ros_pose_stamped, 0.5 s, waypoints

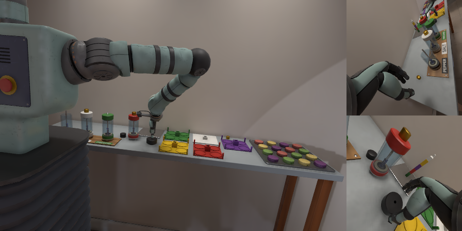R 410 -329 903, 0 0 -100, 98 18 0, 68, tips 12 -1 105, 20 79 106, 6 80 105. L 370 262 1046, 0 -1 -100, -77 64 0, 23, tips 13 -21 105, 20 -57 105, 5 -57 105. Base. Camera -521 -509 1244, 97 9 -24, 11 -99 8
right_pose: {position: {x: 0.4099, y: -0.3290, z: 0.9031}, orientation: {x: -0.642, y: -0.767, z: 0.002, w: 0.000}}
right_gripper: {position: 0.0677}
right_thumb: {thumb_x: 0.0125, thumb_y: -0.0007, thumb_z: 0.1046}
right_index: {index_x: 0.0201, index_y: 0.0794, index_z: 0.1057}
right_middle: {middle_x: 0.0055, middle_y: 0.0797, middle_z: 0.1053}
left_pose: {position: {x: 0.3704, y: 0.2621, z: 1.0460}, orientation: {x: 0.422, y: -0.906, z: 0.003, w: 0.001}}
left_gripper: {position: 0.0235}
left_thumb: {thumb_x: 0.0126, thumb_y: -0.0213, thumb_z: 0.1048}
left_index: {index_x: 0.0200, index_y: -0.0574, index_z: 0.1053}
left_middle: {middle_x: 0.0055, middle_y: -0.0574, middle_z: 0.1055}
base: {forward: 0.0000, left: 0.0000, turn_left: 0.000}

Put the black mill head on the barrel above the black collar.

right_pose: {position: {x: 0.4099, y: -0.3280, z: 0.8731}, orientation: {x: -0.642, y: -0.767, z: 0.002, w: 0.000}}
right_gripper: {position: 0.0676}
right_thumb: {thumb_x: 0.0126, thumb_y: 0.0001, thumb_z: 0.1046}
right_index: {index_x: 0.0201, index_y: 0.0796, index_z: 0.1056}
right_middle: {middle_x: 0.0055, middle_y: 0.0799, middle_z: 0.1054}
left_pose: {position: {x: 0.3706, y: 0.2620, z: 1.0459}, orientation: {x: 0.422, y: -0.906, z: 0.003, w: 0.001}}
left_thumb: {thumb_x: 0.0126, thumb_y: -0.0210, thumb_z: 0.1046}
left_middle: {middle_x: 0.0055, middle_y: -0.0577, middle_z: 0.1055}
base: {forward: 0.0000, left: -0.0002, turn_left: 0.000}
